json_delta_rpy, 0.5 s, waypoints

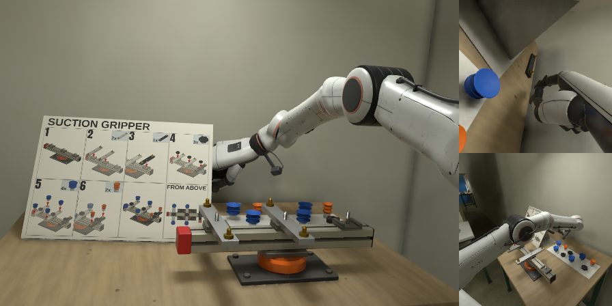R 931 -208 53, 52 -17 -84, 52 84 15, 0, tips 46 111 134, 41 156 172, 8 57 91, -14 54 83, -31 53 77. Base. Camera -34 497 363, 78 -60 -16, -60 -80 6

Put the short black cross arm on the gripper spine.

{"arm": {"position": {"x": 23.0, "y": 51.9, "z": -2.7}, "rotation": {"roll": 0.1, "pitch": 0.0, "yaw": 0.0}, "thumb": {"thumb_x": 0.3, "thumb_y": 0.4, "thumb_z": 0.6}, "middle": {"middle_x": 0.0, "middle_y": 0.0, "middle_z": -0.1}, "ring": {"ring_x": -0.1, "ring_y": 0.2, "ring_z": 0.0}, "little": {"little_x": 0.2, "little_y": 0.0, "little_z": -0.1}}, "base": {"forward": 0.1, "left": 0.1, "turn_left": 0.0}}
